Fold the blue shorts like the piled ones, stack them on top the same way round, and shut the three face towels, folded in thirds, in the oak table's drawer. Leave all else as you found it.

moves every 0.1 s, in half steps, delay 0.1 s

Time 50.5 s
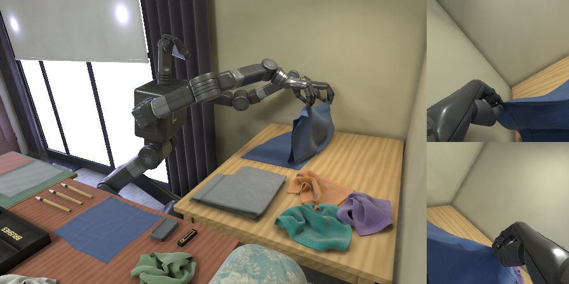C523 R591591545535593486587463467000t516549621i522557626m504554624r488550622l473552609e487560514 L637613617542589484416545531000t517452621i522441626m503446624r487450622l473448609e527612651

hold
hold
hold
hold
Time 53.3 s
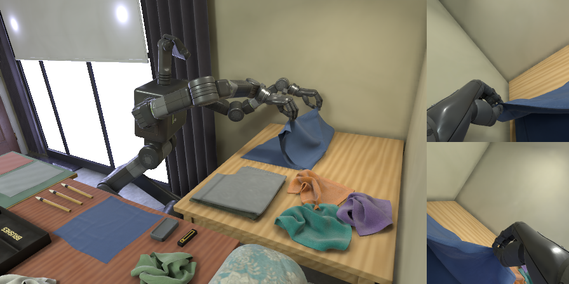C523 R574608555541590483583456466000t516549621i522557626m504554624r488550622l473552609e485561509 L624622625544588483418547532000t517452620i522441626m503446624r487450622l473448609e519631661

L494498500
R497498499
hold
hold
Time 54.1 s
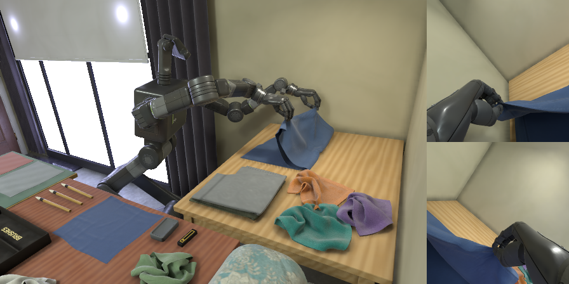C523 R573608556540590483583456466000t516549621i522557626m504554624r488550622l473552609e485561510 L623623625544588483418547532000t517452620i522441626m503446624r487450622l473448609e519632662

hold
hold
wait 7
R487504505501502497500 L491500504
R475512512 L483504507
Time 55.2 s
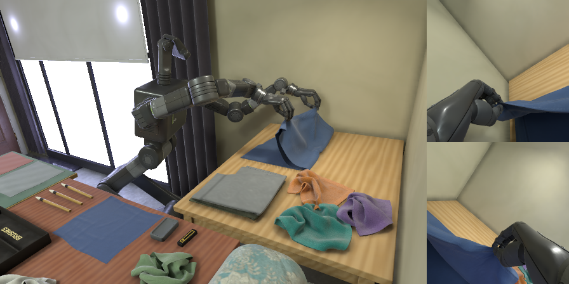C523 R573608556540590483583456466000t516549621i522557626m504554624r488550622l473552609e485561510 L623623625544588483418547532000t517452620i522441626m503446624r487450622l473448609e519632662

R459522522500502500500 L477510513
R452526525 L473514515
R449532528500502500500 L470518516500502500500
R451534528 L470520516
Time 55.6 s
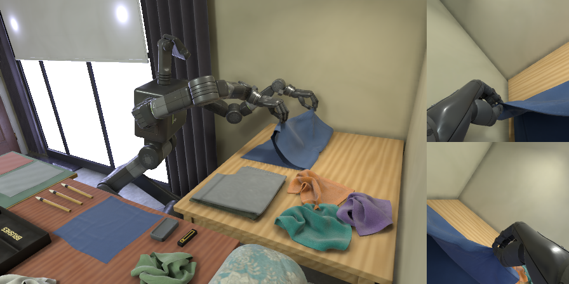C523 R566612560540590483583456465000t516549621i522557626m504554624r488550622l473552609e486562510 L620625627544588483418547532000t517452620i522441626m503446624r487450622l473448609e517635664

R453536527500502500500 L472520515
R452538525 L473520513
R453540523500502500500 L475522512
R455540522500502500500 L476524511
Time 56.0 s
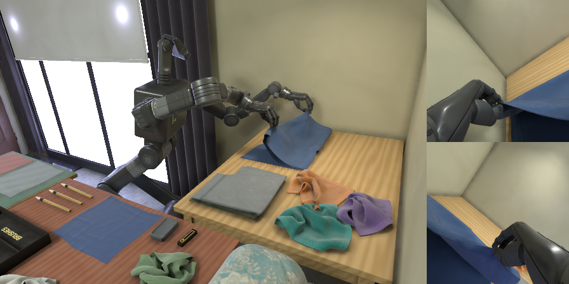C523 R557620565540590482582456464000t516549621i522557626m504554624r488550622l473552609e488564512 L615629630543588482418547533000t517452620i522441626m503446624r487450622l473448609e513641668

R459542522 L478524511500502500500
R461544522500502500500 L478524511
R461544522500504500500 L480526510
R462546519 L479528508
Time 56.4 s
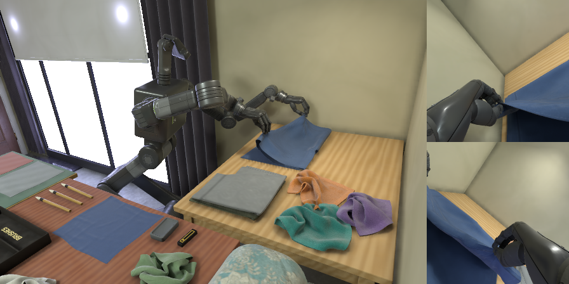C523 R550628569540590482582456463000t516549621i522557626m504554624r488550622l473552609e491567516 L611634633543588482418547534000t517452620i522441626m503446624r487450622l473448609e508645671

R464550518501504502500 L481530507
R465552516500506500500i498475488 L483532507
R466554518 L486534508
R469552514500504500500 L486532508
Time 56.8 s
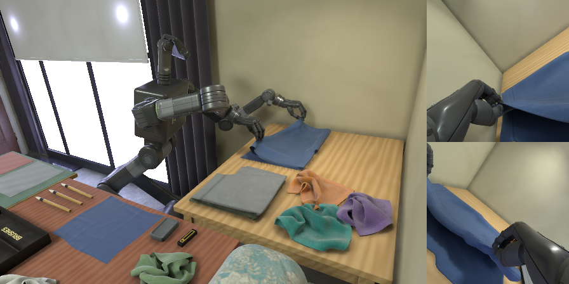C523 R543638573539590481581456461000t516549621i521557626m504554624r488550622l473552609e494573521 L608641635543588482418547534000t517452620i522441626m503446624r487450622l473448609e504649673

R475546512 L487528505
R479536508500504500500 L490522502
R489520504 L494510500
R494506500
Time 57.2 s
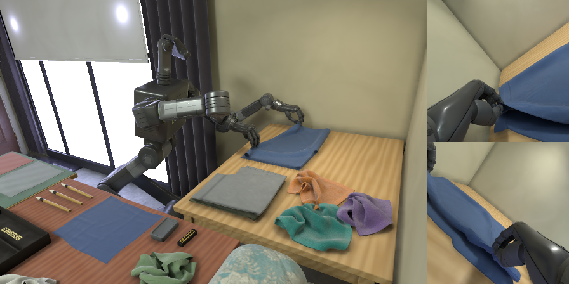C523 R538647576539590480580456459000t516549621i521557626m504554624r488550622l473552609e497580526 L606647636543588482418547534000t517452620i522441626m503446624r487450622l473448609e500652674

L497498499
hold
hold
R494502502504500505500 L494502500502500506500t504470481
R491506504506500510500 L493506503504500511500
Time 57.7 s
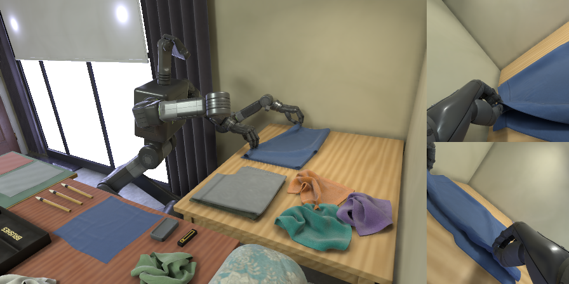C523 R538648576539590479580456458000t516549621i521557626m504554624r488550622l473552609e498580526 L606648636543588482418547534000t517452620i522441626m503446624r487450622l473448609e500652674

R489510504508500514500 L491508504506500515500
R489510504507500512500 L491508504507500512500
R491506504
L494498500501500504500
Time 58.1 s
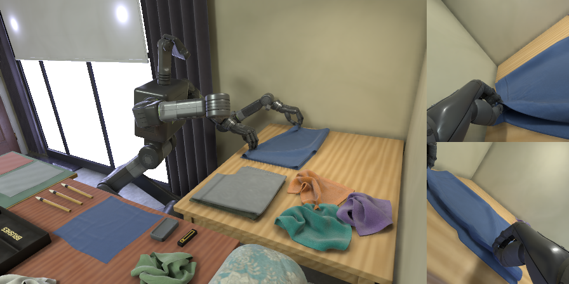C523 R536651577532593483583464457000t516549621i521557626m504554624r488550622l473552609e497581525 L604650637536592485415539535000t517452620i522440626m503446624r487450622l473448609e501651675

hold
L497496499
hold
Rt504526484i498478490m500492496r500502500l499502500 Lt503474484i498525489m501507496r500499500l499499501
Rt502507495i499492496m500502499r499509500l498509501 L497496499t500493496i499511495m501498499r500491500l499492501
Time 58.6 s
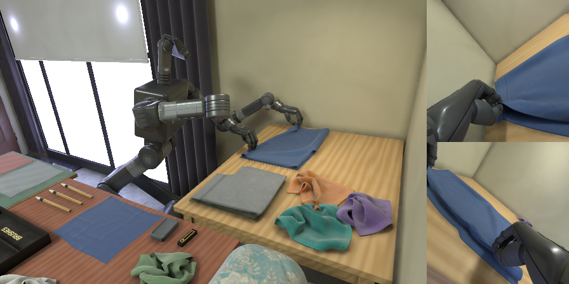C523 R536651578531594484583465456000t516549621i521557626m504554624r488550622l473552609e497582525 L604650637534593485414537535000t517452620i522440626m503446624r487450622l473448609e502651675

Rt499483502i499508499m500512500r500517501l499513500 Lt499516503i500495498m501487501r500483501l499483500
Rt498475504i498513500m501515501r500519500l500514500 Lt498525504i500490499m500484502r500481500l500486500
R497498499t500472504i499513500m500515501r500511499l501513499 Lt498528504i500489499m500486501r500488499
Rt500485502i500508501m500507501r500505499 Lt499515502i500493501m500494501l501494500
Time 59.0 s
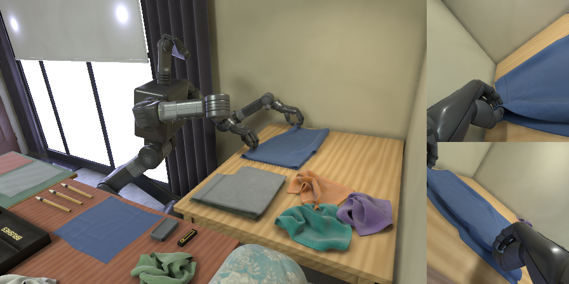C523 R536651578531594484583465456013t515536623i521563625m504564625r487566623l471564610e497582525 L604650637534593485414537536013t516464623i521436625m504435625r487434623l472433610e502651675

Rt500496500i500502500m500502500 Lt500504500m500499500
hold
hold
R496498500t500501500 L496496500
hold
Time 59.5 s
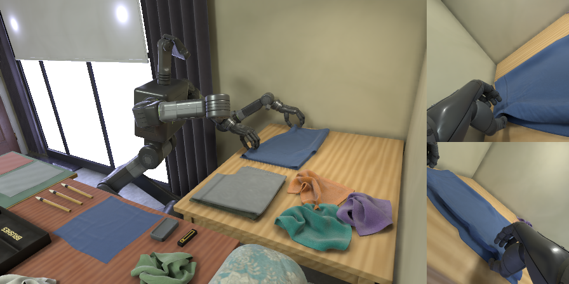C523 R536651578531594484583465456033t515523624i521571625m504571625r487571622l472573609e497582525 L604650637534593485414537535033t515477624i521429626m504429625r487429621l473428610e502651675

R496496500
R496496500 L496496501
hold
R496498500 L496496500
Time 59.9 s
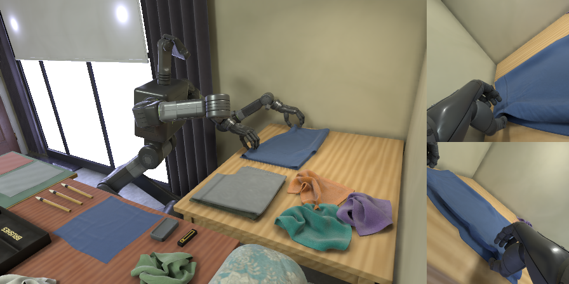C523 R535651578531594484583465456033t515523624i521571625m504571625r487571622l472573609e497582525 L603650637534593485414537535033t515477624i521429626m504429625r487429621l473428610e501651675

L496496500
R496496500
R496496500
L496496500
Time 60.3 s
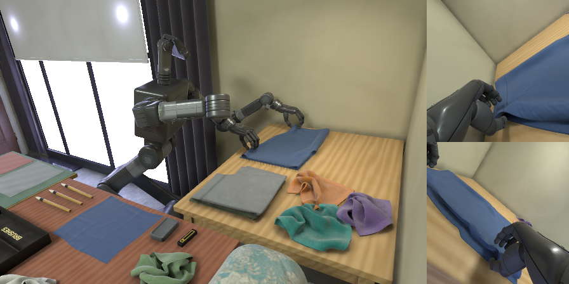C523 R535651578531594484583465456033t515523624i521571625m504571625r487571622l472573609e497582525 L603650638534593485414537535033t515477624i521429626m504429625r487429621l473428610e501651675

hold
L497496499
hold
hold
R491496504503500507500t500499500i500501500m500501500r500502500l500501500 L492496501502500506500t500501501i500499500m500499500r500499500l500498500
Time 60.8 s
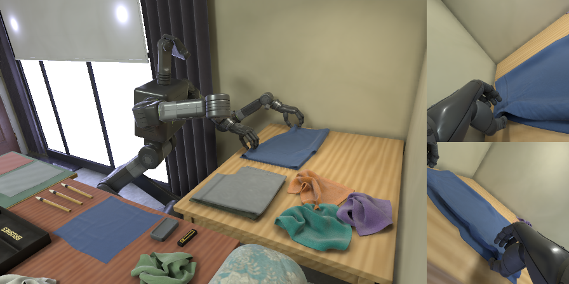C523 R535650578531594484583465456033t515523624i521571625m504571625r487571622l472573609e497582525 L603650638534593485414537535033t515477624i521429626m504429625r487429621l473428610e501651675

R486494508507500512500t500497500i500503500m500503500r500504500l500503500 L487494505508500514500t500502501i500497500m500497500r500497500l500497500
R482490509510500520500l500504500 L479488508511500524500t500503500r500497500l500496500
R485486506511498522500t500497500 L478484509511500528500t500501500i500499500l500498499
R493476503510494520500t500497500i500502500m500502500r500502500l500503500 L473476502509500524500t500503500i500498500m500498500r500497500l500497499
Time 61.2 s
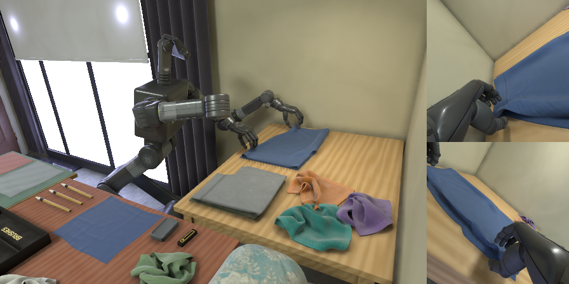C523 R532650580522597488586475455038t515521624i521573625m504574625r487574622l472576609e496581523 L600649639524596490411526537038t515480625i521427626m504427625r487426621l473424610e505647676

R504464499508492514500i500502500m500502500r500502500 L470466495507500517500t500502500r500498500l500499500
R514452497505488509500t500497500i500503500m500503500r500503500l500502500 L468454484505500509500t500503500i500497500m500497500r500497500l500497500e519486488
R519444495502486506500r500502500 L469448476502500506500
R524444489501484504500 L473448470501500504500
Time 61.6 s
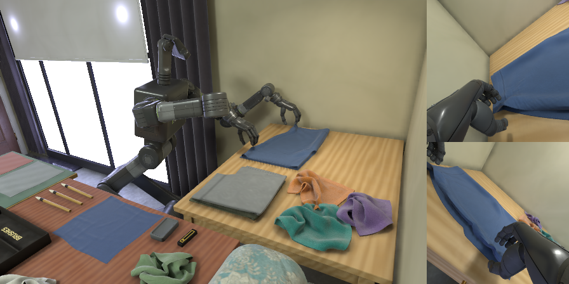C523 R533643580514599494590485460044t515518624i521576626m504576625r487577622l472579609e494576517 L594643638514599494409515538043t515482625i521424626m504424625r487423621l472422609e508644675

R526448484501484504500 L476452466
R529456476501484504500 L480456465
R532458472501482504500 L481460462
R536462467501482504500 L485460461
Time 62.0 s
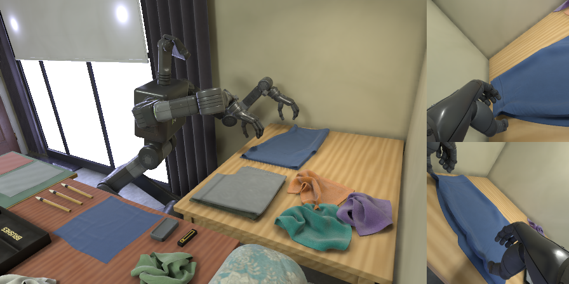C523 R538634577511599496594488469045t515517624i521577625m504577625r487577622l472579609e489571510 L590634632513599495408514538045t515483625i521424626m504423625r487423621l472421609e512641671

R537464464501482504500 L487462460
R536470465501486502500 L490468463
R528478472501490502500 L492478469
R515488483 L495486481
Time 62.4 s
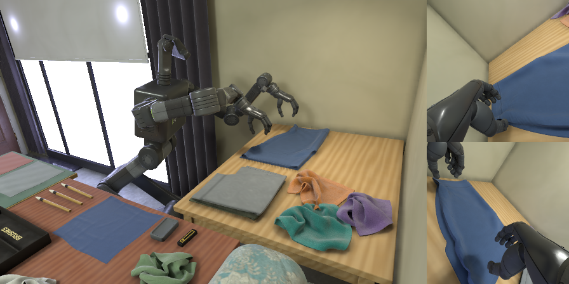C523 R545628571509600498597491479045t515517624i521577625m504577625r487577622l472579609e486570505 L588628626513599495408514538045t515483625i521424626m504423625r487423621l472421609e514639668

hold
R497498499500498500500
hold
hold
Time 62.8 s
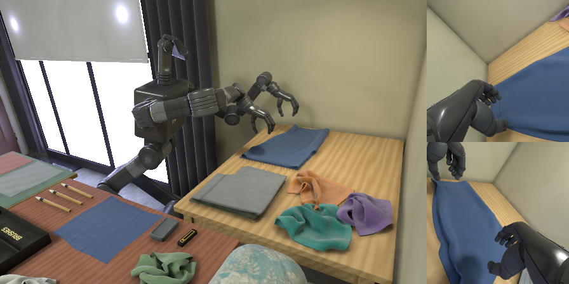C523 R547627569509600498598491482045t515517624i521577625m504577625r487577622l472579609e484570503 L588627623513599495408514538045t515483625i521424626m504423625r487423621l472421609e515638666

hold
hold
hold
L498498501
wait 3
L498498501
L498498505 B500500499
L497498508500498500500 B500500497
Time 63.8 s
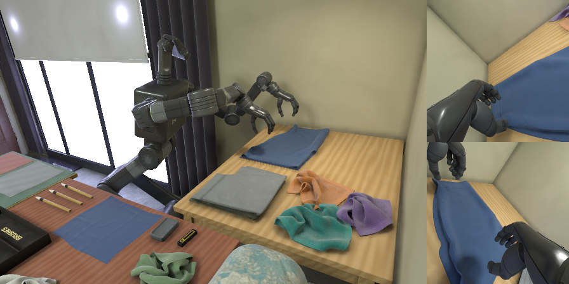C523 R547627569509600498598491482045t515517624i521577625m504577625r487577622l472579609e484570503 L588627624513599495408514538045t515483625i521424626m504423625r487423621l472421609e515638666

L496498512 B500499495
L497498514500498500500 B500499493
L496496519500496500500 B500499492
L496496523500496500500 B500499491
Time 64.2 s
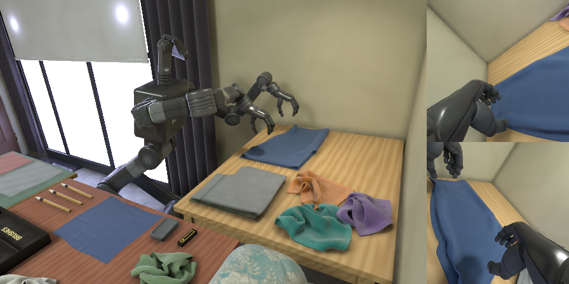C523 R546627566508600498598491480045t515517624i521577625m504577625r487577622l472579609e482570501 L588627623513599495409514538045t515483625i521424626m504423625r487423621l472421609e515638666

L496496529500496500500 B499499490
L495498532500496500500 B499499488
L494496534500494500500 B500499486
L494498539500494500500 B500498485
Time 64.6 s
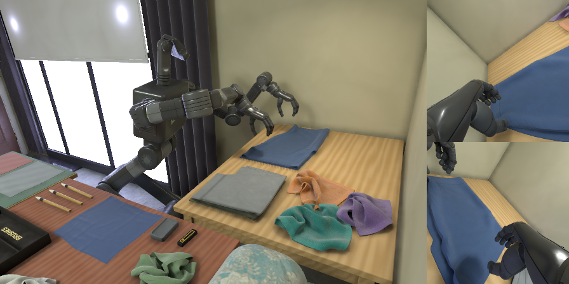C523 R545627563508600498597491477045t515517624i521577625m504577625r487577622l472579609e480570500 L588627623513599495409514538045t515483625i521424626m504423625r487423621l472421609e516639666

L495498543500492500500 B500498483
L495498547500492500500 B499498482
L494494550500492500500 B499498481
L492498552502492499500 B499498481
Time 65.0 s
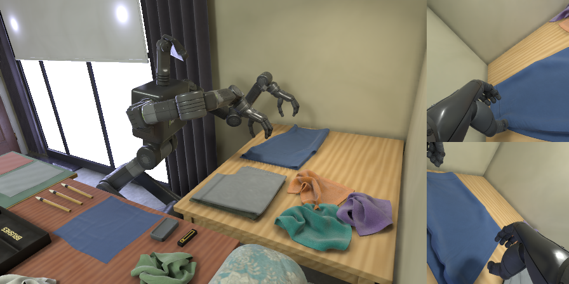C523 R542627555508600497596491472045t515517624i521577625m504577625r487577622l472579609e473570495 L588627623512599494409514538045t515483625i521424626m504423625r487423621l472421609e517640665

L491498555502492499500 B500498479
L492498557500490500500 B500498478
L493498560500490500500 B500497477
L492496561500490500500 B499497477
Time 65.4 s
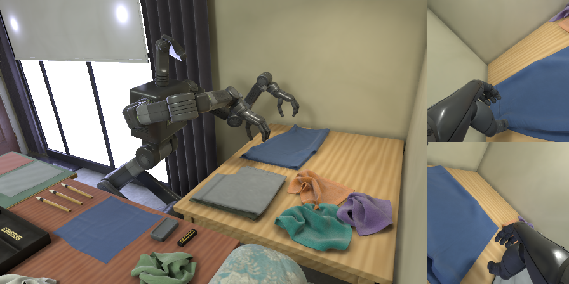C523 R539627547508600497594491467045t515517624i521577625m504577625r487577622l472579609e467570492 L588627623513599494409514538045t515483625i521424626m504423625r487423621l472421609e518641665

L492496561500490500500 B499497476
L490496564500490500500 B499498476
L492498568500490500500 B500498475
L493498569502490499500 B500497475
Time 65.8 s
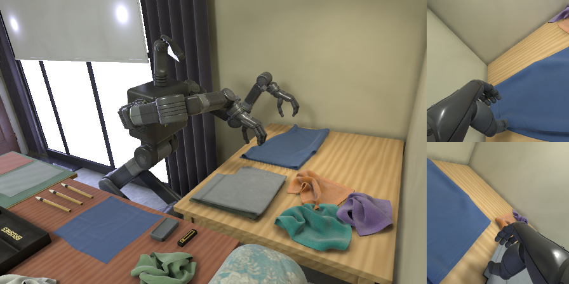C523 R534627538508600496591491461045t515517624i521577625m504577625r487577622l472579609e459570488 L588627622513599494409514538045t515483625i521424626m504423625r487423621l472421609e519642664

L493498569500488500500 B499497474
L491496566500488500500 B499497474
L490496568500488500500 B499497474
L491496570502490499500 B500497474
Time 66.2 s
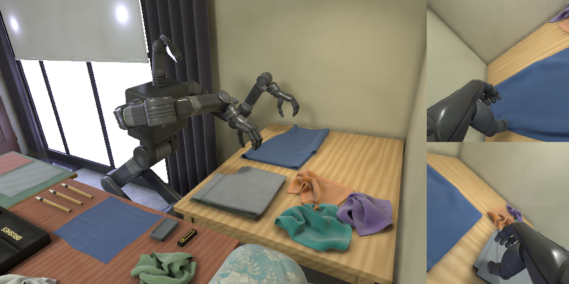C523 R527627528508600495588491453045t515517624i521577625m504577625r487577622l472579609e447570484 L588627622513599494409514538045t515483625i521424626m504423625r487423621l472421609e519643663

L492498568502490499500 B499497474
L492496568500490500500 B499498474
L491498566501490502500 B499498475
L492496568500488500500 B500498475
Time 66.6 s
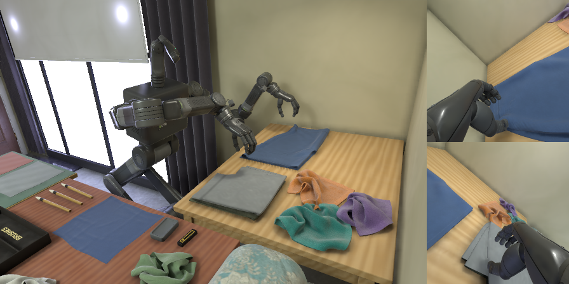C523 R520627519507600495584491447045t515517624i521577625m504577625r487577622l472579609e438570481 L588627622513599494409514539045t515483625i521424626m504423625r487423621l472421609e520643661

L492498563500490500500 B500497476
L493496560500490500500 B499497476
R497498499 L493496559502490499500 B499497477
L491496559502490499500 B499498478
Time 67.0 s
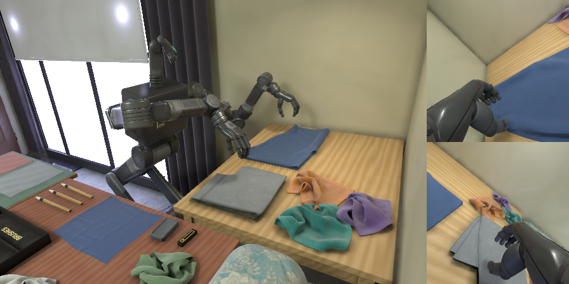C523 R515627512507600495581491442045t515517624i521577625m504577625r487577622l472579609e431570479 L588627621513599494409514539045t515483625i521424626m504423625r487423621l472421609e520644659

L492498557500492500500 B500498479
L495498553500492500500 B500498480
L496498551500492500500 B500498481
L495496547502492499500 B499498482
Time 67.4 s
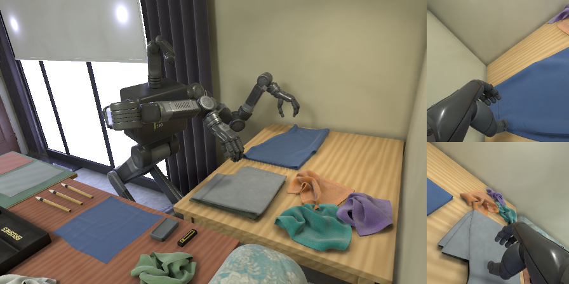C523 R508627505506600494577491436045t515517624i521577625m504577625r487577622l472579609e421570478 L588627621513599494409514539045t515483625i521424626m504423625r487423621l472421609e520645656

L492496546500492500500 B499498483
L493496542500494500500 B499498485
L494496539500494500500 B500498486
L496498534503494501500 B500499487
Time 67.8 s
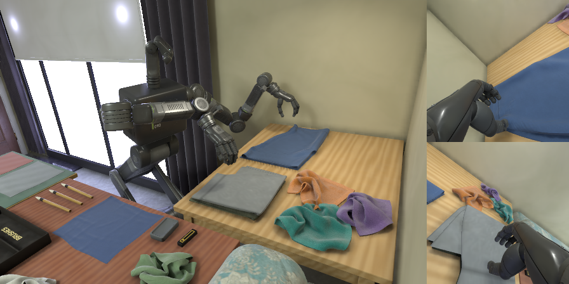C523 R502627500506600494574491433045t515517624i521577625m504577625r487577622l472579609e414570477 L588627621513599494409514539045t515483625i521424626m504423625r487423621l472421609e520645653

L496498529 B500499489
L497498525500496500500 B500499490
L496496523 B500499492
L496496517500496500500 B500499493
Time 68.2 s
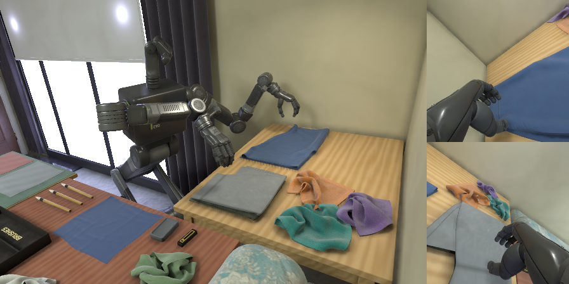C523 R500627498506600494572491431045t515517624i521577625m504577625r487577622l472579609e411570477 L588627621513599494409514539045t515483625i521424626m504423625r487423621l472421609e520645652

L497496514 B500499495
L497498510 B500500496
hold
hold
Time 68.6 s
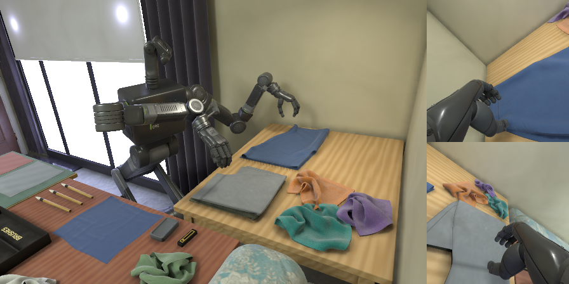C523 R498627496506600494571491430045t515517624i521577625m504577625r487577622l472579609e409570477 L588627621512599495409513539045t515483625i521424626m504423625r487423621l472421609e520646651

hold
L496496500
hold
hold
hold
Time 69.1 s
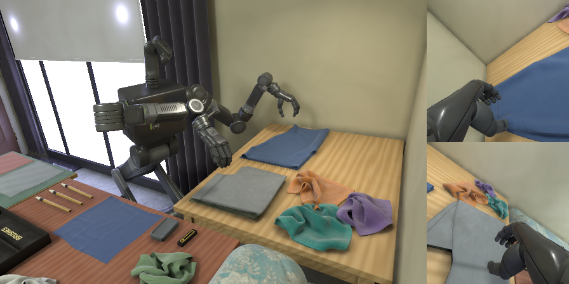C523 R498627496506600494571491430045t515517624i521577625m504577625r487577622l472579609e409570477 L588627621512599495409513539045t515483625i521424626m504423625r487423621l472421609e520646651

R486492491501498497500 L505498502500492500500e499492515
R472486479505494496500 L514500503501484502500t500499500i500501500m500501500r500501500l500501500e501484525
R455478462506490493500 L523502504501472504500e506480521
R448474454508488493500 L529504504500466504500m500502500r500502500l500502500
R444472449510486492500 L534508504500462504500m500501500l500501500
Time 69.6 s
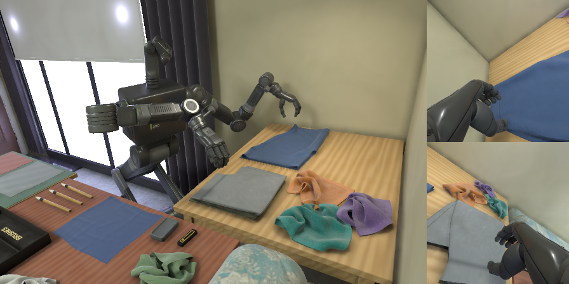C523 R493624492509600497574491433045t515517624i521577625m504577625r487577622l472579609e397571473 L591628622511599497405511528043t515482625i521424626m504424625r487423621l472421609e521643654

R442472450510486492500 L535510508500460506500t500499500i500502500l500501500
R443474452509486490500 L533510508500460506500i500501500m500501500
R443472453509486490500 L533510508500460506500i500502500r500501500l500501500
R445474453510486492500 L531510509501462504500t500499500m500501500l500501500
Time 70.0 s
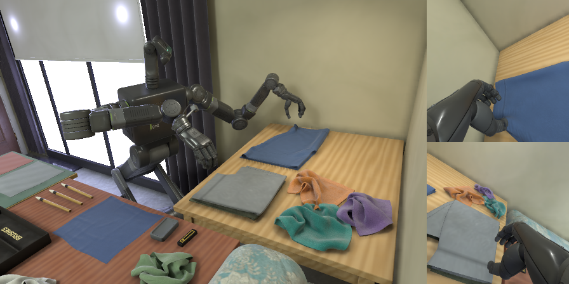C523 R482619483515599504579490440045t515517624i521577625m504577625r487577622l472579609e377574470 L598630623507600499400507502041t515481625i521426626m504425625r487425621l472423609e525640652

R446474455510486492500 L531512509501462504500r500501500l500502500
R446476455510488492500 L530514510500462504500t500498500m500501500l500501500
R446476455510488492500 L530512510500460504500
R448478456510488492500 L528512513500460504500
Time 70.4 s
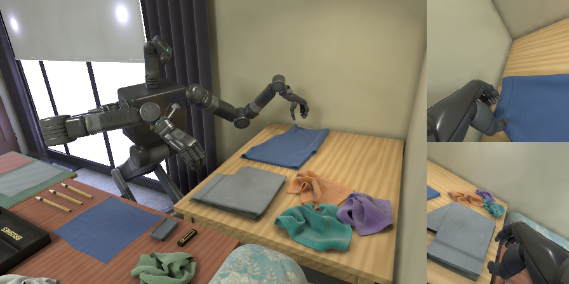C523 R472615474520597511584490446045t515517624i521577625m504577625r487577622l472579609e362578472 L605633625503600500403503476039t515480625i521427626m504426625r487426621l472424609e529637649

R448476456510488492500 L528514513499460503500r500501500
R449478458510488492500 L527518513497462503500
R450476459510488492500 L527518513497462503500
R450478459510488492500e460510513 L525520514497462503500
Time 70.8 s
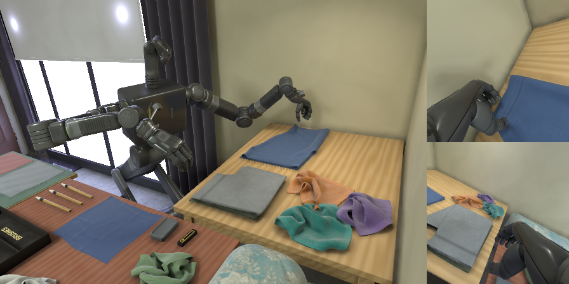C523 R464611467523596518587488451045t515517624i521577625m504577625r487577622l472579609e354581473 L610636627501600500411501454038t515480625i521427626m504427625r487426621l472424609e531635645

R452478461510488494500 L525520514499462503500i500501500m500501500l500501500
R452480461510488494500 L525522514499460503500
R454482464510488494500 L523520515499462503500
R466482473508488493500e490534502 L518516512498468501500
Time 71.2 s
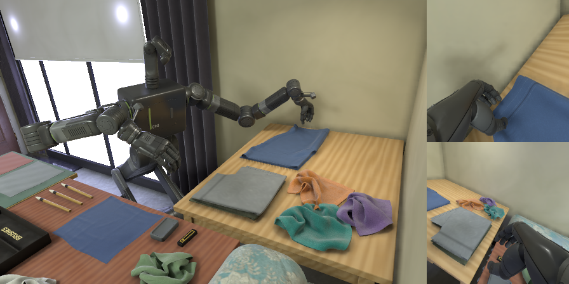C523 R454607459526592528590487458045t515517624i521577625m504577625r487577622l472579609e346584476 L615641630498600498428498430037t515479625i521428626m504427625r487427621l472425609e535631638

R473486480507492495500e506560493 L513512512498476501500
R480494486e509560495 L509508507498486501500
R486498491502500499500e505536496 L503504503500494500500
R495496498
